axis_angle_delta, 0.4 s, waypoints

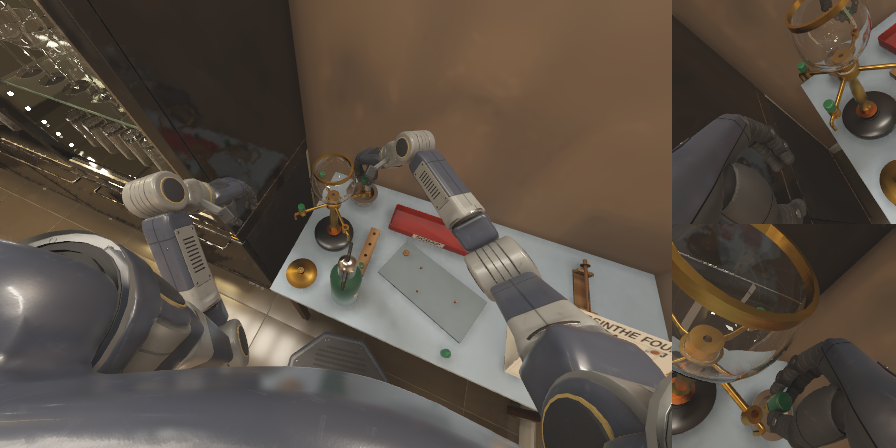R 614 30 286, 0 0 -100, 63 78 0, 12, tips 15 34 124, 24 61 125, 6 61 125, -10 43 56, -22 42 51. L 385 312 353, 0 0 -100, -98 19 0, 36, tips 15 -21 124, 23 -72 126, 6 -72 125, -10 -41 66, -21 -39 60. Base. Head 12 60. Camera 100 14 885, 49 10 -86, 21 -98 0

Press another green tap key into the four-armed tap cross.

right position: -0.3 0.0 -1.2; rotation: 0.97 -0.22 0.01 1.6; gripper: 0.0; thumb: 0.3 2.2 -0.8; index: -0.2 -1.2 -0.4; middle: 0.0 -1.0 -0.4; ring: -0.1 0.0 0.0; little: 0.0 0.0 0.0
left position: 0.0 0.0 0.0; gripper: 3.6; thumb: 0.0 0.0 0.0; ring: 0.0 0.0 0.0; little: -0.1 0.0 0.0
base: 0.0 0.0 0.0
head: 0.1 0.0
